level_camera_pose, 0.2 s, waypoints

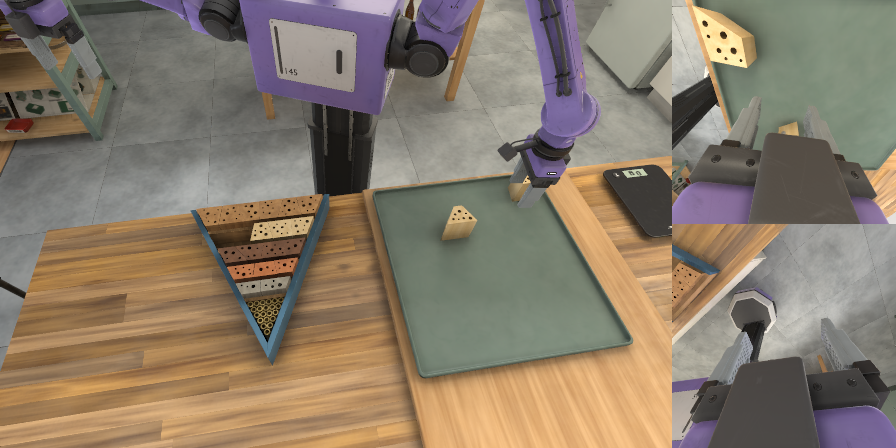R -523 436 673, 0 100 0, -96 0 30, 94. L 408 646 527, 0 100 -1, -2 -1 -100, 59. Base. Camera 787, 0 83 56, 100 0 0
R369609418500600500404500530094 L602662382500600499498499400059 B500500500

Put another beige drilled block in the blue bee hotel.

L611663396500600500516500401059
